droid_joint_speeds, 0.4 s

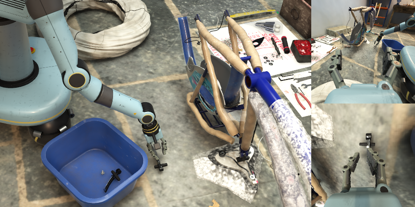R joints 36 14 47 7 -40 -94, 517 -419 61, 26 -16 -95, -97 -1 -26, 22. L joints 13 46 76 -39 77 -110, 470 355 403, 39 -92 -7, -92 -39 7, 104. Torso joints 10. Camera 96 -1492 1495, 24 67 -70, 96 -29 5

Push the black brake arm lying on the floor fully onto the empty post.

[0.10, -0.05, -0.24, -0.10, 0.09, 0.03, 0.79, 0.00, 0.00, 0.00, 0.00, 0.00, 0.00, 0.00, 0.000]
